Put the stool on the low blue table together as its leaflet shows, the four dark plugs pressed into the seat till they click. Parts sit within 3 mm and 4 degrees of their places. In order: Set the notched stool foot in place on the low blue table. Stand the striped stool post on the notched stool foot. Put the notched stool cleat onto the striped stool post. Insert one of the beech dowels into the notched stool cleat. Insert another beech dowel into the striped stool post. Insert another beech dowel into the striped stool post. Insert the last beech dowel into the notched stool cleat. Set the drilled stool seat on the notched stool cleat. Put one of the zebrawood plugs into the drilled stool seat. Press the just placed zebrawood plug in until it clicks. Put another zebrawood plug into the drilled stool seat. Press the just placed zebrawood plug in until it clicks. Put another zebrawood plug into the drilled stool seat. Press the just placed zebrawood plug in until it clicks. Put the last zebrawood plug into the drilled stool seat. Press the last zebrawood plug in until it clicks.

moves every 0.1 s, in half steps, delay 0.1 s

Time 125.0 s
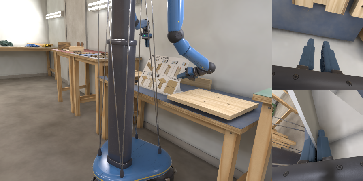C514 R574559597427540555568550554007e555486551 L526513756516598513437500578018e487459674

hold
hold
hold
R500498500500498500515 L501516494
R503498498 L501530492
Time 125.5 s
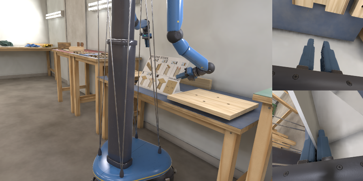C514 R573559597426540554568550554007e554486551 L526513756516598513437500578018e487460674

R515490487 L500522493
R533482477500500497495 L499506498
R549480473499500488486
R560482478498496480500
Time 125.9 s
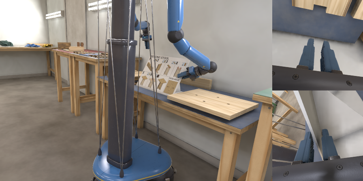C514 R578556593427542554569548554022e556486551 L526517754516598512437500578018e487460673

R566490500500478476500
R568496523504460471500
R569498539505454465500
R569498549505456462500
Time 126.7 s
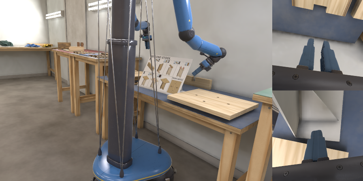C514 R607553609438576521545512589000e576481564 L526517754516598513437500578018e487460673

R542482585511458460500
R537482591511458460500
R532482595510458461500
R527480598510458461500
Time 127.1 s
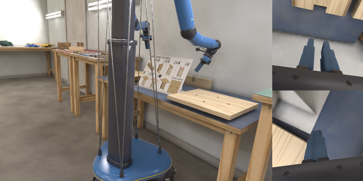C514 R616549628459590510514495599000e579478576 L526517754516598513437500578018e487460673

R524480598511460460500
R523480596511460460500
R523480596510460459500
R525478595511460456500
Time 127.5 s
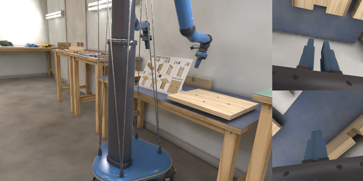C514 R621545650485598508479489597000e579473587 L526517754516598513437500578018e487460673

R525474592511460456500
R527468591511462456500
R526464589509462457500
R526464582508466460500
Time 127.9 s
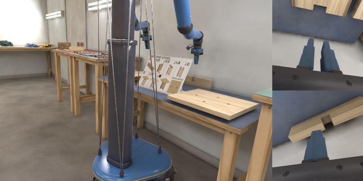C514 R627539671515598516448494585000e577469596 L526517754516598513437500578018e487460673

R516476550506480474500
R505492514
hold
hold
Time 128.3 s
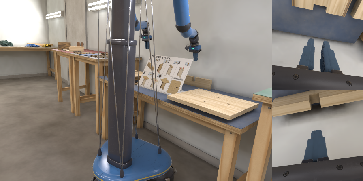C514 R630535681527594521437501577000e576468598 L526517755516598512437500578018e487460673

hold
hold
R500500497
L497498500
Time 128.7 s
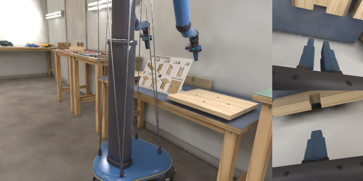C514 R630535680527594521437501578000e576468598 L526517754516598513437500578018e487460673

hold
hold
hold
R500502500 L500504500
R500514500e500514500 L500514500e500514500
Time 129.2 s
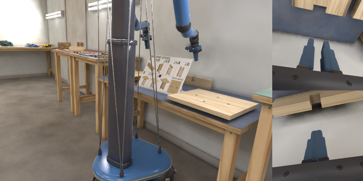C514 R630535680527594521437500578000e576468598 L526517754516598513437500578018e486460673

R500528500e500530500 L500528500e499532498
R499540498e500540500 L500540500e499542498
R500548500e501540502 L500548500e500542500
R500550500e501540502 L500548500e500542500
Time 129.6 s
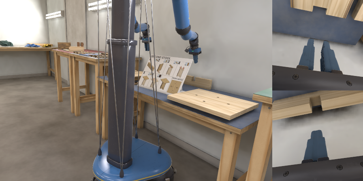C514 R630542680527594521437501578000e576476598 L526524754516598513437500578018e486468673

R500544500e501540502 L500544500e500542500
R500538500e500540500 L500540500e500542500
R500538500e500540500 L500540500e500542500
R500540500e500542500 L500540500e500542500
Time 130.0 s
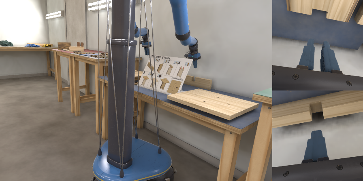C514 R630552680527594521437501578000e576485598 L526535754516598513437500578018e486478673

R500540500e500542500 L500538500e499542498
R500540500e500542500 L500538500e499542498
R499538498e500542500 L499538498e499542498
R499528498e499542498 L499530498e499542498
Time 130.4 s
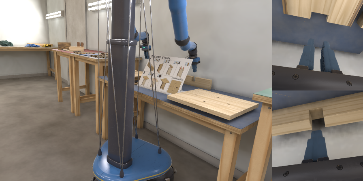C514 R630562680527594521437501578000e576495598 L526544754516598513437500578018e486487673

R500514500e499528498 L500514500e500526500
hold
hold
hold
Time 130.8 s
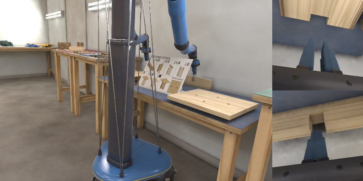C514 R630565680527594521437501578000e576498598 L526547755516598513437500578018e486490673

hold
R500502500498498501500
R500518503496498505500
R501534504496500508500
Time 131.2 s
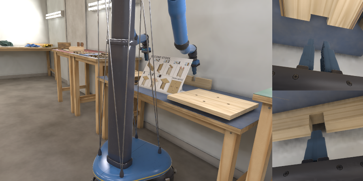C514 R630565680526594521436501577000e577497600 L526547754516598513437500578018e486490673

R502536503496500508500
R502530503
R505526504
R505524504500500500540
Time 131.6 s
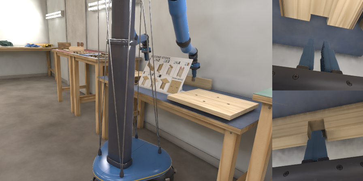C514 R630573681522596518436500577000e580491605 L526547754516598513437500578018e487490673

R504512502500500500540
R500504500500500500540
R500500500500500500540
R499500498500500500540
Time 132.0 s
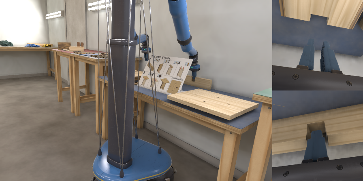C514 R631576682522596518436500577003e581489606 L526547754516598513437500578018e487490673

R499498498500500500532
hold
hold
hold
hold
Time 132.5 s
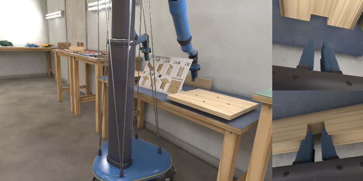C514 R631576682522596518436500577019e581490606 L526547754516598513437500578018e487490673

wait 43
R500500500
R500496500 L499494498
R500486500e499486498 L499484498e499486498
R500468500e500470500 L500472500e500470500
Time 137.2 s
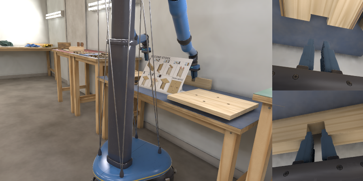C514 R631576681522596518436500577019e581489606 L526546754516598512437500578018e486489673

R501450502e499462498 L500458500e500460500
R499440498e495468493 L498446497e500460500
R499444498e495468493 L498448497e500460500
R500452500e499464498 L499456498e500462500
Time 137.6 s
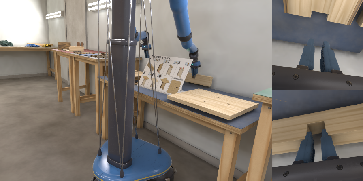C514 R631565681522596518436500577019e581481605 L526536754516598513437500578018e486480673

R500460500e500462500 L500464500e500462500
R501458502e499462498 L500462500e500462500
R498458501e499462498 L499462498e499462498
R498456501e499462498 L499462498e499462498
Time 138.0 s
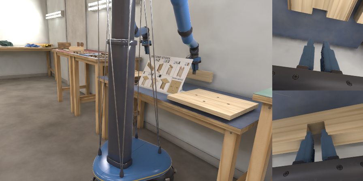C514 R631557682522596518436500577019e581472606 L526528755516598513437500578018e487472673

R499456498e499464498 L498462497e500462500
R499456498e499464498 L499460498e500462500
R499464498e501458502 L499466498e500462500
R500478500e502462506 L497480500e500470500
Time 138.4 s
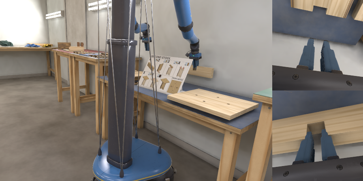C514 R631549681522596518436500577019e581463606 L526519754516598513437500578018e487463673

Re502482503
L499500498
hold
hold
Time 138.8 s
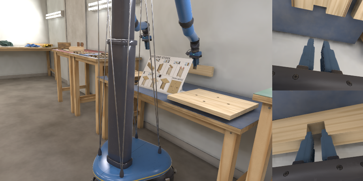C514 R631548682522596518436500577019e582460607 L526518754516598512437500578018e486462673

hold
R494498495
R473518475
R448542453
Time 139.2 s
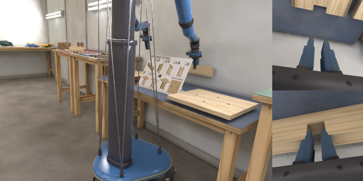C514 R629549679522596518436500577019e579464604 L526518754516598512437500578018e486462673

R437556442
R436556440502502499500
R436556440
R438556443
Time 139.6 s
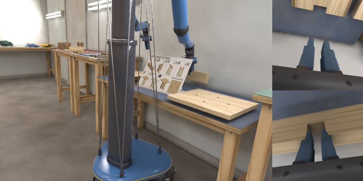C514 R615563666522596518437500578019e569476589 L526518754516598512437500578018e486462673

R450550452
R461542466
R480532482
R493524493
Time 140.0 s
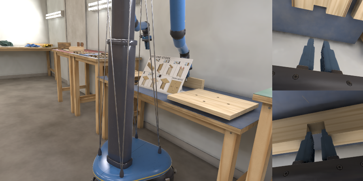C514 R607574658522596518437500578019e564480583 L526518754516598513437500578018e486462673

R498510501500500500491
R499500498500500500491
R499496498500500500491
hold
